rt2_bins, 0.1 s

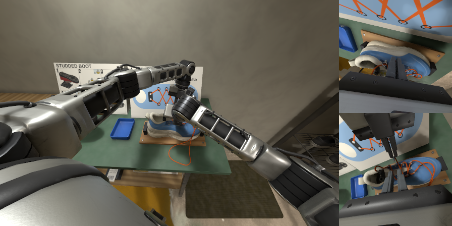R 449 190 146, 49 37 -78, 37 -91 -20, 11. L 519 223 118, -36 5 -93, 37 -91 -19, 3. Base. Head 28 45. Camera 112 39 531, 62 34 -70, 48 -88 0

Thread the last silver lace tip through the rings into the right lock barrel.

0 131 130 124 128 128 128 229 126 129 123 128 128 128 254 128 128 128 128 128
